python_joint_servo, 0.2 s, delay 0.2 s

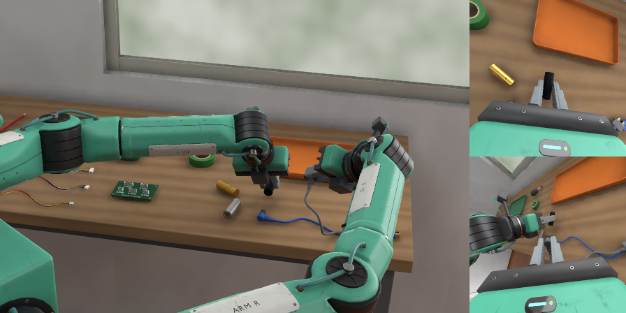R joints 86 19 -79 46 -50 62 -25, 830 -41 963, 15 83 -54, 70 -47 -53, 13. L joints 83 10 -82 53 -130 75 80, 868 105 866, 53 18 -83, 52 -84 15, 19. Torso joints 519. Camera -264 -823 1736, 65 59 -48, 68 -73 3
right.servo_j([1.500, 0.330, -1.377, 0.808, -0.876, 1.086, -0.437])
right.gripper.move(0.013)
left.servo_j([1.453, 0.181, -1.424, 0.929, -2.269, 1.316, 1.393])
left.gripper.move(0.019)
torso.move(0.519)

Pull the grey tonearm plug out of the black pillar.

right.servo_j([1.500, 0.331, -1.377, 0.809, -0.876, 1.085, -0.437])
right.gripper.move(0.000)
left.servo_j([1.437, 0.124, -1.422, 0.814, -2.258, 1.338, 1.432])
left.gripper.move(0.000)
